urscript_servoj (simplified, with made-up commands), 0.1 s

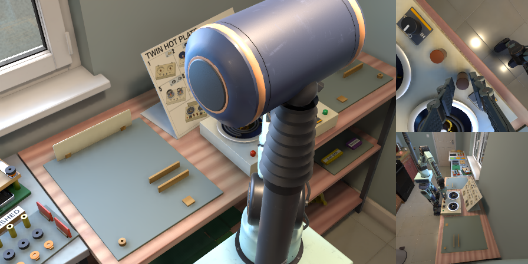R joints 47 40 -8 97 7 44 -118, 346 -415 100, 0 0 -100, -87 49 0, 33. Torso joints 439. Base. Camera -345 502 1085, 58 -47 -67, -64 -77 -1
servoj([0.8208, 0.6944, -0.1318, 1.6874, 0.1182, 0.7694, -2.0656])
rq_move(195)
set_torso([0.439])
set_base([0.000, 0.000, 0.0000])

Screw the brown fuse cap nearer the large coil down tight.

servoj([0.8829, 0.6909, -0.0473, 1.6884, 0.0398, 0.7643, -2.3727])
